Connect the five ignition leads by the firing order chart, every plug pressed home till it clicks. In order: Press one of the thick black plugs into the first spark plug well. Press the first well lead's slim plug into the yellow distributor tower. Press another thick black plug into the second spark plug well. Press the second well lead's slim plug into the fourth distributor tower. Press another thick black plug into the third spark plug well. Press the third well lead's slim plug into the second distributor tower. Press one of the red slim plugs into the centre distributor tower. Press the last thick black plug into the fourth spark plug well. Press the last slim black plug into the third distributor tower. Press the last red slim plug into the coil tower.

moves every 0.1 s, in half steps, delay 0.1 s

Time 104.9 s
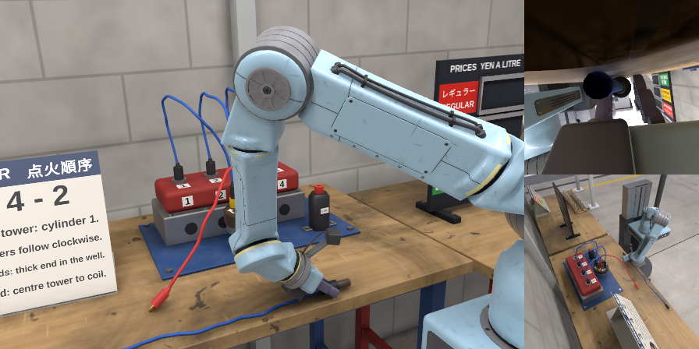C517 R530621445571564530460500592023e505512401

hold
hold
hold
hold
R502482503498502504500
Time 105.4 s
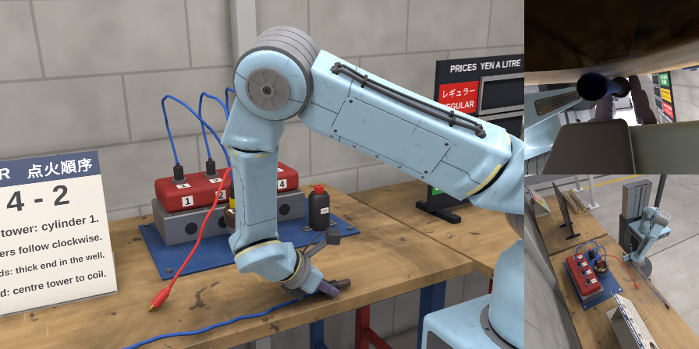C517 R530621445571564530460500592022e505512401

R506460508497504510500
R519444521496508518500
R528432534493512530500
R539426551491518542500
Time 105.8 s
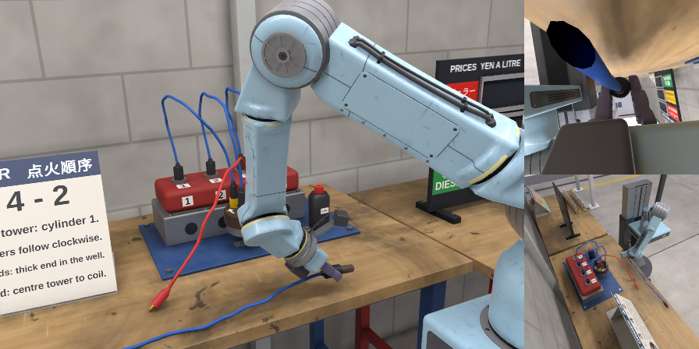C517 R534609449562574524466498594022e516497406

R546424563494522548500
R546428570496524551500
R545430576502524552500
R545434579506526548500
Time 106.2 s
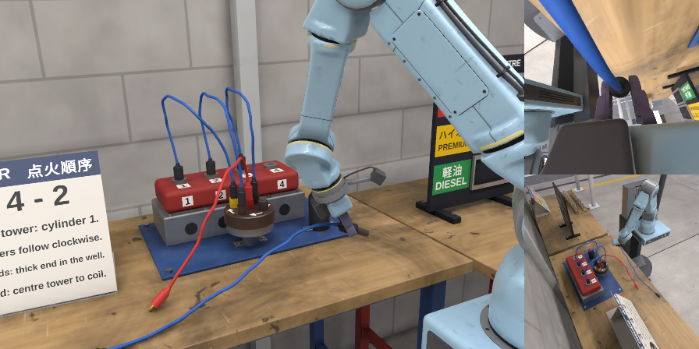C517 R543593464533593513484492598022e545476419

R543436583510528546500
R539436591514530545500
R534438597518532544500
R523442603520532543500
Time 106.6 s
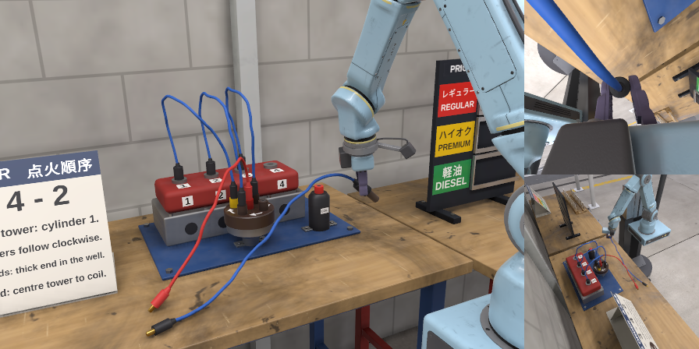C517 R552579484503598518512481598022e569468424

R510446606520532543500
R488452612517532542500
R465462609514528542500
R439476604510522540500
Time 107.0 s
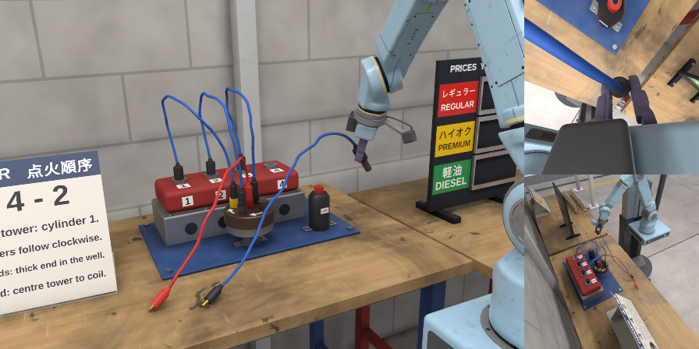C517 R549569508479592533541478589022e579469432

R421488595505518536500
R407498586501514532500
R399504579500510530500
R398508570499506528500
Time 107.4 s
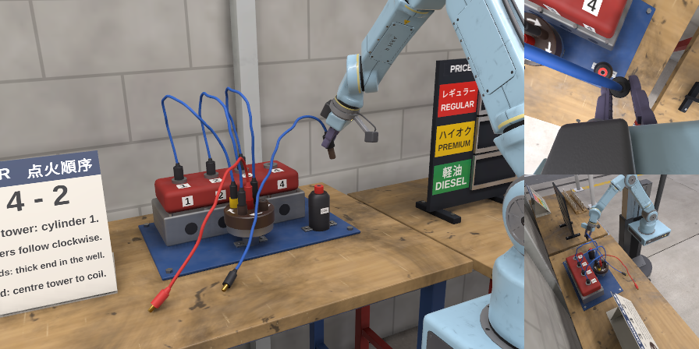C517 R530567527461584538554488583022e578479446

R398512567498504524500
R400516561497502520500
R407518553498502517500
R422520547
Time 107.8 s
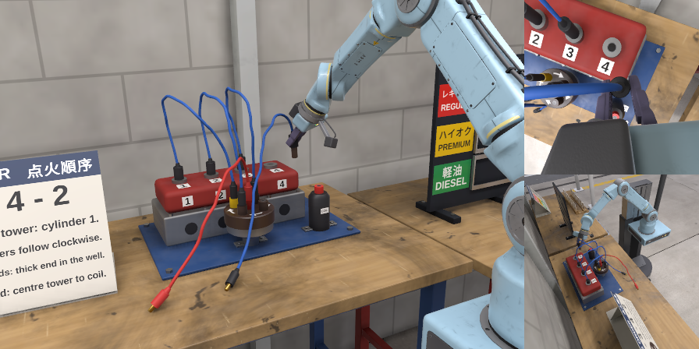C517 R510569541449578537558498582022e570492459

R437520536499500506500
R454516522
R471512515
R485506507
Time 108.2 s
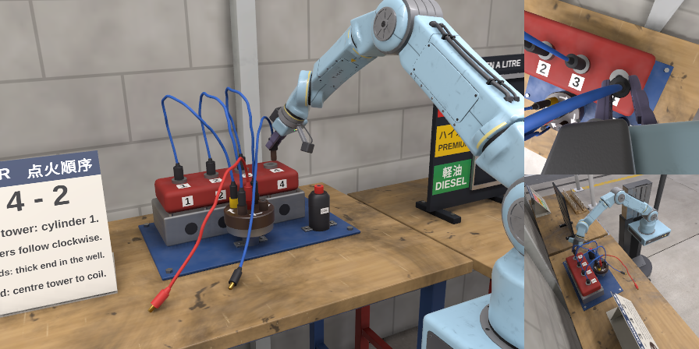C517 R500573548447576537558500582022e563501463

hold
hold
R499502498
hold
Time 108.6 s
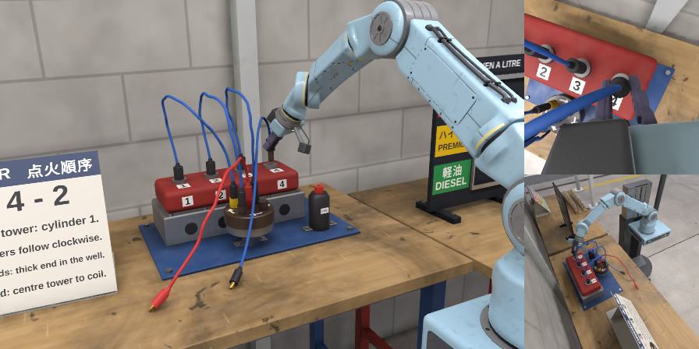C517 R499573548447576537558500582022e562501463

hold
hold
hold
hold
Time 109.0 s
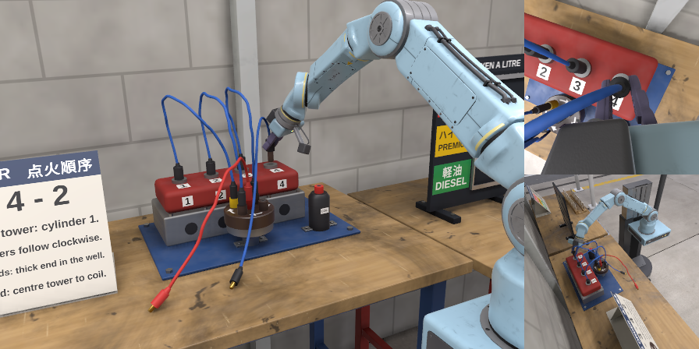C517 R499573548447577537558500582022e562501463

hold
hold
hold
hold
hold
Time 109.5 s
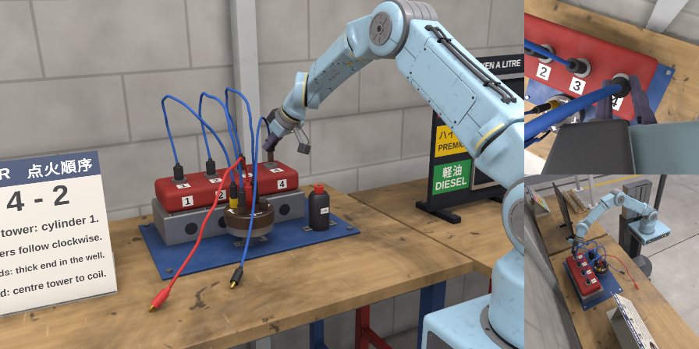C517 R499573548447577537558500582022e562501463

hold
hold
hold
R497502500
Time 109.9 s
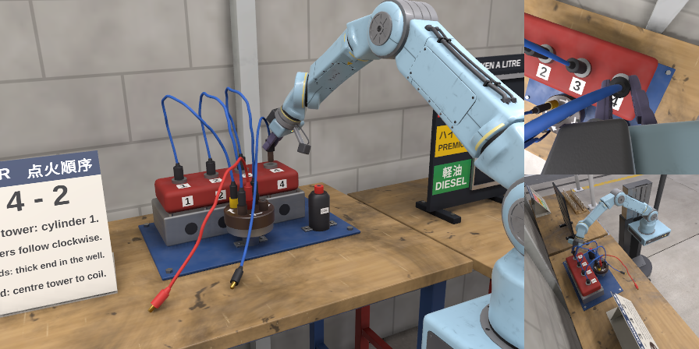C517 R499573548447577537558500582022e562501463

R497506500
R498510501
R500510500
R500510500
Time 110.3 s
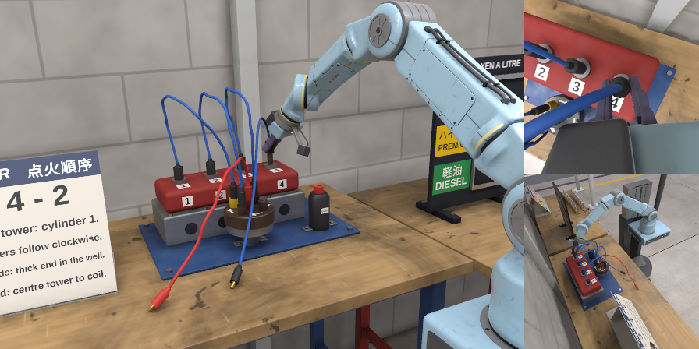C517 R499575548448577537558500582022e562502464

R500510500
R500510500
R500510500
R500512500
